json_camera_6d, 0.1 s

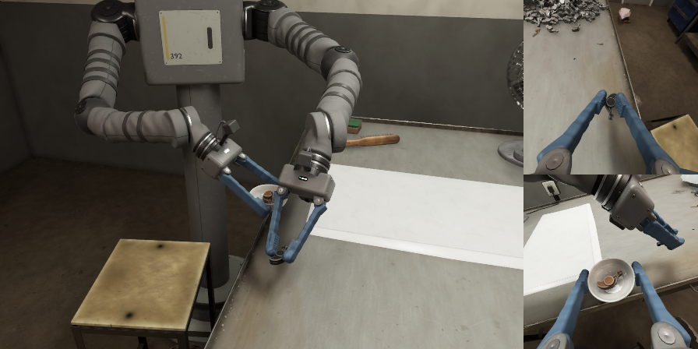R 21 52 941, 78 63 -4, -40 44 -81, 83. L 35 142 793, -36 90 -24, -87 -23 44, 18. Camera 1442, 0 -88 -48
{"right": {"position": [0.021, 0.052, 0.941], "rotation": [0.487, -0.644, -0.591, -0.395, 0.441, -0.806], "gripper": 0.083}, "left": {"position": [0.035, 0.142, 0.793], "rotation": [-0.342, -0.365, -0.866, -0.866, -0.234, 0.441], "gripper": 0.018}}

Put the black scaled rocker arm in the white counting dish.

{"right": {"position": [0.021, 0.051, 0.941], "rotation": [0.487, -0.644, -0.591, -0.396, 0.440, -0.806], "gripper": 0.075}, "left": {"position": [0.031, 0.088, 0.825], "rotation": [-0.323, -0.312, -0.894, -0.890, -0.222, 0.399], "gripper": 0.000}}
